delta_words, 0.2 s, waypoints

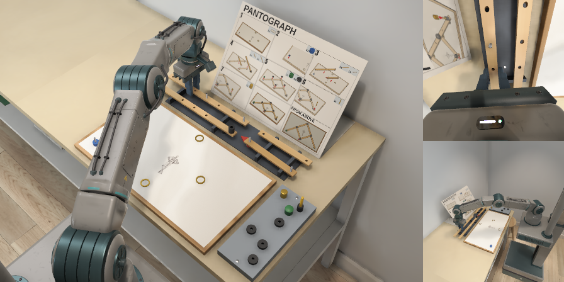R -75 1021 1104, 0 100 0, -67 0 -74, 19. Camera 1853, -1 76 65, 100 2 0

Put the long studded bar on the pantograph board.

R left 1 up 17 close 10
